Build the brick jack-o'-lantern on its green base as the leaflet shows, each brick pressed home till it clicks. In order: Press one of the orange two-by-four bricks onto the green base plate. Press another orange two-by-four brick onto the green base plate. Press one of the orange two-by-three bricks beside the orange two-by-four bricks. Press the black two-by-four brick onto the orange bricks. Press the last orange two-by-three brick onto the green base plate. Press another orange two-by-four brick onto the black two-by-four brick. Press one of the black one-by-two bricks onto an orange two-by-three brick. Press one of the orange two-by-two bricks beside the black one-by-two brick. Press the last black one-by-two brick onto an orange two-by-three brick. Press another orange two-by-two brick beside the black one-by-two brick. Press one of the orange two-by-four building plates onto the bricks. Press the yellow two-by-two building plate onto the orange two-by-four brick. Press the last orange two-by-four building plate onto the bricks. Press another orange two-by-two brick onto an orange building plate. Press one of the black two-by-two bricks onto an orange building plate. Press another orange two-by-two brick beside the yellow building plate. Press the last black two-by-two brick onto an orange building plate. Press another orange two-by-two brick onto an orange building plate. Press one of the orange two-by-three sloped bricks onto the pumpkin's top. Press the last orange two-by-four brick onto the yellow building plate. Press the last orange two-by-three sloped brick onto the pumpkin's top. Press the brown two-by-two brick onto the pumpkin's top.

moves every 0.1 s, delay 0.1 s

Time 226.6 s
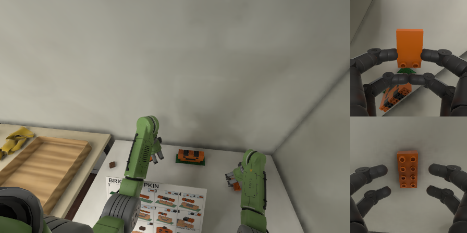C544 R588702325500600500400500493055t519464635i518535635m482535635r482464635e560639253 L476669348503600501451500587026t519521631i518480631m482494626r482507626e459630273

L556515522502524496500
L556515523502524495500
L556516523502525494500
L552516522502523494500
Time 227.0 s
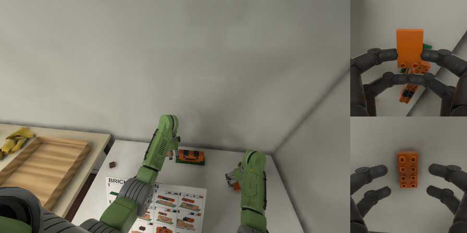C544 R588702325500600500400500493055t519464635i518535635m482535635r482464635e560639253 L500677357509600500485502599026t519521631i518480631m482494626r482507626e468629284

L543514518502519494500
L532511514502514495500
L516507507
L503504503
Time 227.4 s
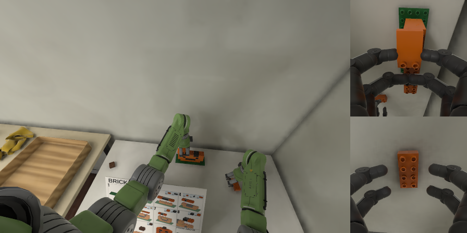C544 R588702325500600500400500493055t519464635i518535635m482535635r482464635e560639252 L517683364514599497511502599026t519521631i518480631m482494626r482507626e476624294

hold
L498499500501500498500
hold
hold
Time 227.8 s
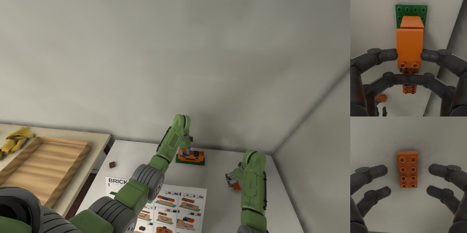C544 R588702325499600500400499493055t519464635i518535635m482535635r482464635e560639253 L517684364516599498511500599026t519521631i518480631m482494626r482507626e477624295

hold
hold
Lt499485492i501524486m500509494r500491494
hold
L499499500i501525486
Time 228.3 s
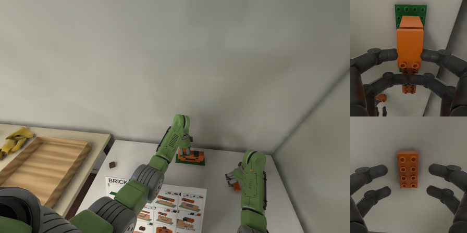C544 R588702325499600500400499493055t519464635i518535635m482535635r482464635e560639253 L517684364516599498511500599026t518521631i518480631m482494626r482507626e476624294

hold
hold
L499499500500498501500
L499499501500497501500
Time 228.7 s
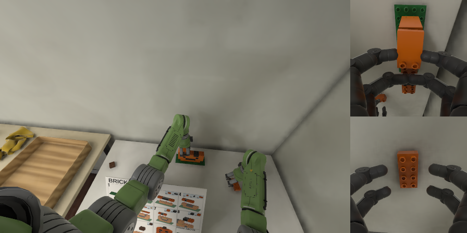C544 R588702325499600500400499493055t519464635i518535635m482535635r482464635e560639253 L517684365516599498510500599026t517521631i518480631m482494626r482507626e476624295

L499499501500497500500
L499500500
L499502499
L499504499
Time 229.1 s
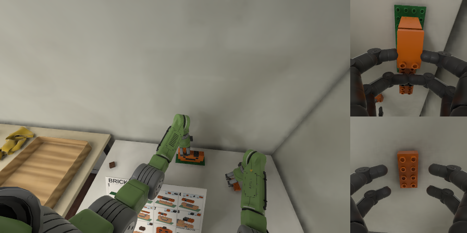C544 R588702325499600500400499493055t519464635i518535635m482535635r482464635e560639253 L517684365515599499507500600026t517521631i518480631m482494626r482507626e477624295

L499509498
L498513497
L498513497
hold
